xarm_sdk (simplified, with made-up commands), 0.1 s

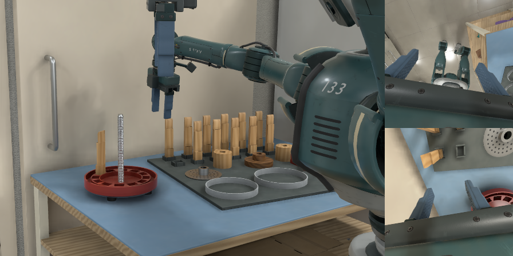R 360 -736 176, 4 -12 -99, -46 88 -13, 60. L 397 125 415, 0 0 -100, 0 -100 0, 110. Base. Camera 439 963 508, -10 -97 -22, -100 10 2
right.set_servo_cartesian([360.3, -736.3, 175.7, -172.6, -1.1, -152.3])
right.set_gripper_position(463)
left.set_servo_cartesian([397.4, 125.2, 414.7, 179.9, 0.0, 0.0])
left.set_gripper_position(850)
base.move(0.0, 0.0, 0.0)

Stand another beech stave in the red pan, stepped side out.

right.set_servo_cartesian([331.1, -768.0, 172.9, -171.0, -0.7, -157.4])
left.set_servo_cartesian([397.4, 125.1, 414.7, 180.0, 0.0, 0.0])
base.move(-0.1, 0.1, 0.0)
